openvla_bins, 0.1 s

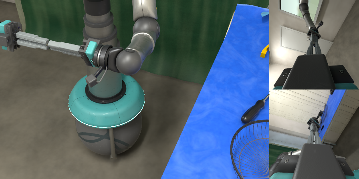R -258 -131 1051, 93 23 -27, -6 84 54, 6. L -229 -124 1042, -93 -23 27, 16 41 90, 6. Camera 823, -2 -73 -68

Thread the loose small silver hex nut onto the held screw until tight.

128 128 128 128 128 128 0 128 128 128 128 128 128 52
